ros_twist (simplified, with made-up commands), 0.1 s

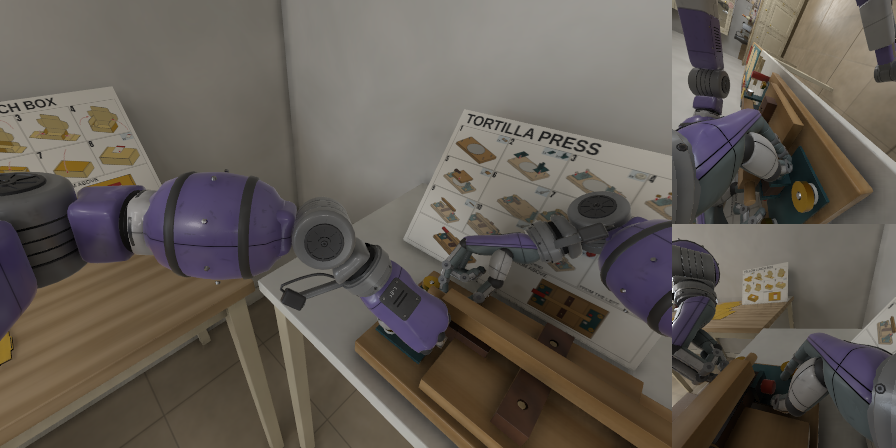R 551 -85 60, -55 38 -74, 52 85 5, 14, tips 15 26 124, 15 67 125, 6 44 74, -10 40 66. L 455 -28 58, 42 -26 -87, 53 85 0, 0, tips 15 -42 124, 18 -53 126, 6 -44 68, -10 -41 60. Base. Camera 178 22 445, 78 20 -59, 25 -97 0

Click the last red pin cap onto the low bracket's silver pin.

right_twist: {linear: {x: -0.041, y: 0.018, z: -0.004}, angular: {x: 0.00, y: 0.00, z: 0.00}}
right_gripper: {position: 0.014}
right_thumb: {thumb_x: 0.000, thumb_y: 0.000, thumb_z: 0.000}
right_index: {index_x: 0.000, index_y: 0.000, index_z: 0.000}
right_middle: {middle_x: 0.000, middle_y: 0.000, middle_z: 0.000}
right_ring: {ring_x: 0.000, ring_y: 0.000, ring_z: 0.000}
left_twist: {linear: {x: 0.000, y: 0.000, z: 0.000}, angular: {x: 0.00, y: 0.00, z: 0.00}}
left_gripper: {position: 0.000}
left_thumb: {thumb_x: 0.000, thumb_y: 0.000, thumb_z: 0.000}
left_index: {index_x: 0.000, index_y: 0.000, index_z: 0.000}
left_middle: {middle_x: 0.000, middle_y: 0.000, middle_z: 0.000}
left_ring: {ring_x: 0.000, ring_y: 0.000, ring_z: 0.000}
cmd_vel: {linear: {x: 0.000, y: 0.000}, angular: {z: 0.00}}
